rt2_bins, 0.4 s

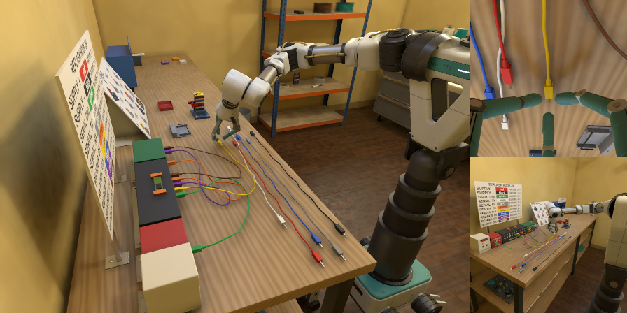R 556 -467 40, 5 -50 -86, 90 -35 25, 20, tips 0 -17 199, 14 8 199, -14 8 199. Base. Camera 836 505 567, -28 -80 -53, -94 33 0

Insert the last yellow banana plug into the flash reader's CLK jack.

0 128 129 116 130 127 131 226 128 128 128 128 128 128 128 128 128 128 128 128
